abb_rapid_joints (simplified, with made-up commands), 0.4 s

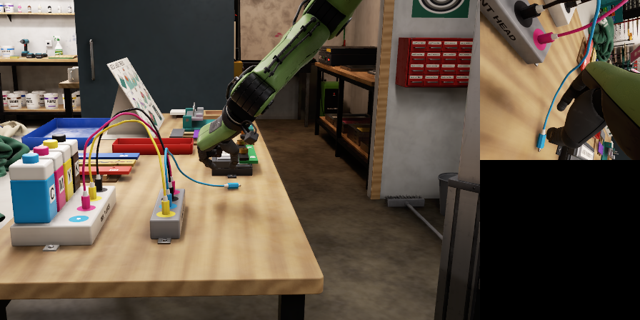R joints -36 50 99 -79 64, 169 -551 87, -54 -29 -79, 59 -80 -10, 17, tips 15 24 124, 15 69 125, 6 43 74, -10 41 66. Torso joints 932. Base. Camera 922 329 388, -66 -71 -24, -74 68 1
MoveAbsJ [-35.7,49.8,99.0,-79.0,63.7], v10, fine, tool0;
g_MoveTo 16.7;
Set_thumb [14.9,24.5,124.2];
Set_index [14.8,69.2,125.2];
Set_middle [6.5,43.3,73.8];
Set_ring [-10.1,40.6,65.6];
Set_torso [932.0];
Set_base [0.0,0.0,0.0];

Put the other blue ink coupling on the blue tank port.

MoveAbsJ [-35.6,49.6,98.9,-79.0,63.5], v150, fine, tool0;
g_MoveTo 16.3;
Set_thumb [15.2,24.1,123.8];
Set_index [14.6,68.7,125.1];
Set_middle [6.4,43.5,74.0];
Set_ring [-10.1,40.2,65.8];
Set_base [0.0,0.0,-4.5];
